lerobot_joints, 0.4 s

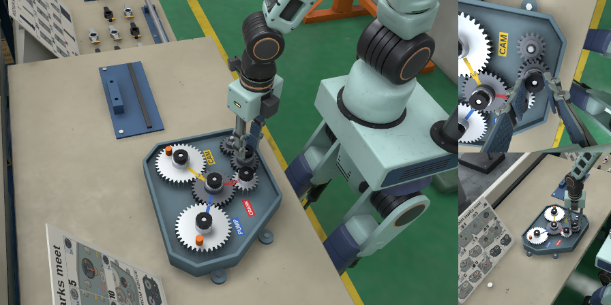R joints -12 9 -20 145 6 26 -127, 299 -32 101, 0 0 -100, -91 -41 1, 31. Torso joints 405. Base. Camera 605 551 828, -27 -60 -75, -94 34 7
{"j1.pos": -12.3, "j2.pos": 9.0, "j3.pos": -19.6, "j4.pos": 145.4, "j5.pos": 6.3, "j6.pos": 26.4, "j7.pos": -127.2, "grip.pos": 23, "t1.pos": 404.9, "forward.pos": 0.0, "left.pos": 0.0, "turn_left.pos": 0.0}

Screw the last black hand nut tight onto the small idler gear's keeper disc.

{"j1.pos": -12.3, "j2.pos": 9.0, "j3.pos": -19.6, "j4.pos": 145.4, "j5.pos": 6.3, "j6.pos": 26.4, "j7.pos": -127.2, "grip.pos": 33, "t1.pos": 404.9, "forward.pos": 0.0, "left.pos": 0.0, "turn_left.pos": 0.0}
